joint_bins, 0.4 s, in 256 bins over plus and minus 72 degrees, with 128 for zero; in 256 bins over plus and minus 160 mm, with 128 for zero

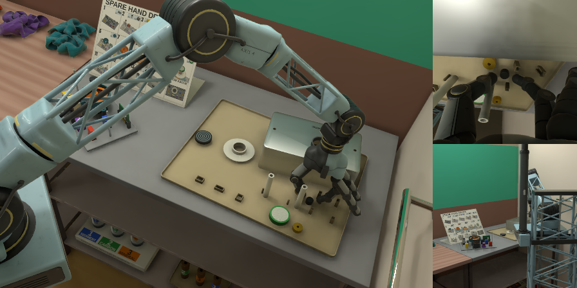R joints -8 57 -20 76 12 55 32, 843 -73 888, -10 -10 -99, 73 -69 0, 30, tips 0 -28 176, 30 124 157, 0 26 178, -30 125 157. Torso joints 550. Base. Camera 196 -561 1823, 37 59 -72, 89 -44 9

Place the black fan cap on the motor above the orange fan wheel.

128 129 128 128 128 127 128 49 128 129 128 128 128 128 128 127 128 128 128 128 128 128 128 128
